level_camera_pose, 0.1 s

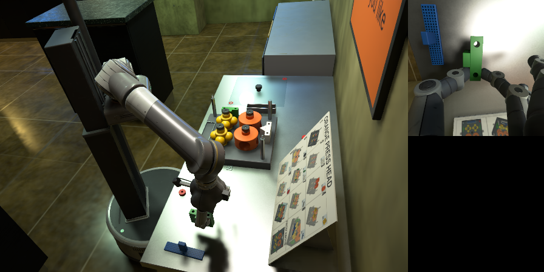R -92 775 556, -9 99 10, 38 -6 92, 13, tips 0 -21 175, 30 98 175, 0 16 177, -30 96 175. Base. Camera 863, -9 63 77, 99 14 0
R477694389491599510538494592013t500500500i500500500m500500500r500500500 B500500500

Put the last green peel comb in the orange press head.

R477692396494599512561494579000t500525488i500497502m500462478r500499500
